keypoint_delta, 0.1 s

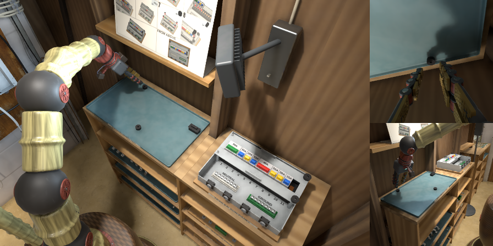R -236 833 909, 40 86 30, -60 0 80, 35. Base. Camera 919, -1 79 61, 100 1 0

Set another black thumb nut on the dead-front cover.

R508516505 B500500500
